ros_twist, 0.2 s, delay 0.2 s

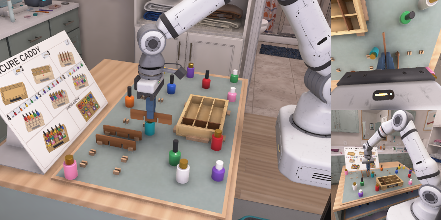R 565 233 114, -2 1 -100, 1 100 1, 3. Base. Camera 336 1026 601, 20 -84 -50, -97 -25 4

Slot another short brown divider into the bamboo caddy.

twist: {linear: {x: -0.149, y: -0.167, z: -0.005}, angular: {x: 0.01, y: 0.02, z: 0.00}}
gripper: {position: 0.000}
cmd_vel: {linear: {x: 0.000, y: 0.000}, angular: {z: 0.00}}
